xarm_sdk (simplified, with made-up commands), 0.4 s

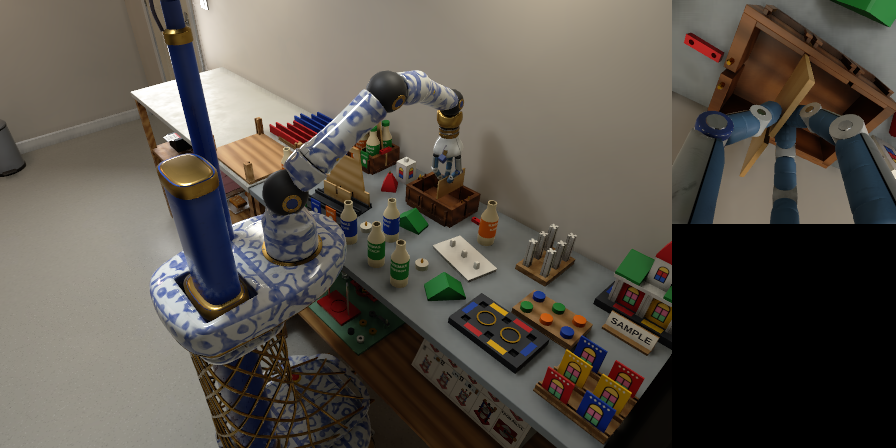R 631 -30 134, 3 -5 -100, -1 100 -5, 1, tips 0 -11 146, 5 5 145, -6 5 145. Base. Camera -421 -855 947, 47 64 -60, 79 -62 -4
arm.set_servo_cartesian([631.0, -29.9, 134.4, -176.9, 1.6, -179.5])
arm.set_gripper_position(9)
arm.move_thumb(0.0, -10.6, 146.3)
arm.move_index(5.3, 5.2, 145.2)
arm.move_middle(-6.2, 5.3, 144.7)
base.move(0.0, 0.0, 0.0)

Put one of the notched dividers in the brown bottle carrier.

arm.set_servo_cartesian([631.0, -30.1, 126.3, -176.9, 1.6, -179.5])
arm.set_gripper_position(0)
arm.move_thumb(0.0, 2.5, 139.2)
arm.move_index(-7.5, -3.9, 136.1)
arm.move_middle(5.6, -2.9, 136.6)
base.move(0.0, -0.1, 0.0)
